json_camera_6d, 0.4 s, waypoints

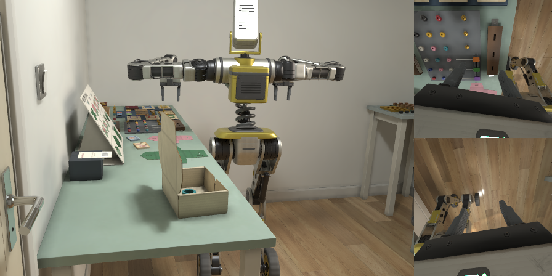R 429 -227 2296, -3 97 25, 96 -5 29, 71. L -200 -215 2203, -2 97 25, 100 2 -1, 73. Base. Camera 497, 3 -97 -25
{"right": {"position": [0.429, -0.227, 2.296], "rotation": [-0.288, -0.244, 0.926, 0.957, -0.048, 0.286], "gripper": 0.071}, "left": {"position": [-0.200, -0.215, 2.203], "rotation": [0.020, -0.250, 0.968, 1.000, 0.024, -0.014], "gripper": 0.073}, "base": [0.000, 0.000, 0.000]}

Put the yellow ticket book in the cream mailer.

{"right": {"position": [0.430, -0.226, 2.296], "rotation": [-0.288, -0.244, 0.926, 0.957, -0.048, 0.285], "gripper": 0.071}, "left": {"position": [-0.333, -0.202, 2.148], "rotation": [-0.039, -0.246, 0.969, 0.999, 0.015, 0.044], "gripper": 0.073}, "base": [0.000, 0.000, 0.000]}
